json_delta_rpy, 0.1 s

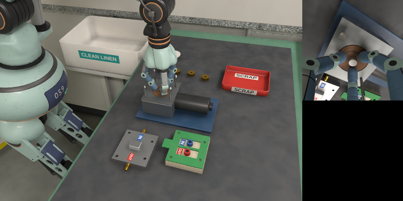R 449 -42 92, 0 0 -100, 99 -10 0, 25, tips 0 -21 147, 18 10 147, -18 10 147. Base. Camera 595 -674 603, -21 73 -66, 97 23 -6

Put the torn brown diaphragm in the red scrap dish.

{"arm": {"grip": 0.11}}
